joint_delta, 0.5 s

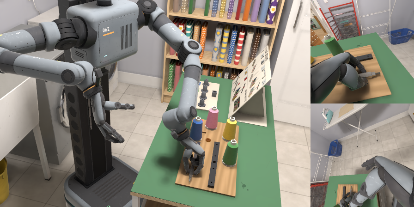R joints -44 84 38 133 -111 49 -40, 457 -288 292, 63 62 -45, 26 -73 -64, 96, tips 17 -13 122, 29 106 123, 6 107 125, -18 107 121. L joints 66 16 -81 62 -147 62 -57, 614 -76 26, 16 -37 -92, -79 -61 10, 4, tips 17 -32 124, 25 -62 125, 6 -44 75, -13 -40 67. Torso joints 726. Base. Camera 1055 -880 916, -53 66 -54, 76 65 4

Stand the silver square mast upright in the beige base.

R500499500500500500499500i500500500m500500500r500500500 L500500500501499500502496t501489497i499511498m500500497r500500498 B500500500
